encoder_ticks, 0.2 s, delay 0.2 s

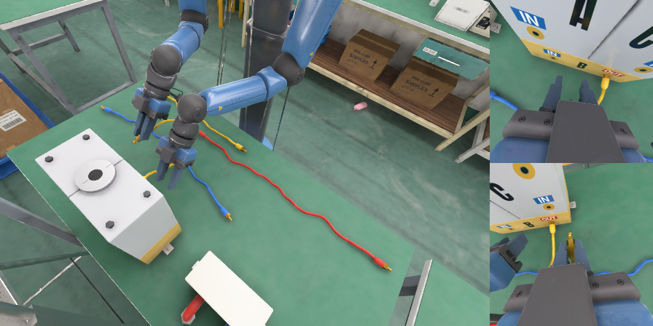R joints -21 -9 114 -21 -71 33, 497 -135 130, 63 -12 -77, -19 -98 0, 15. L joints -29 8 87 -15 -59 28, 573 -1 82, 62 -9 -78, -10 -99 3, 34. Torso joints 805. Base. Camera 767 294 663, -52 -18 -84, -45 89 8
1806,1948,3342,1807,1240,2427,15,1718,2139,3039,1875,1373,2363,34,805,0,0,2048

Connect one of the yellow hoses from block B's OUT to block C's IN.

1779,2048,3218,1780,1247,2478,0,1804,2111,3049,1822,1379,2420,34,805,0,0,2048
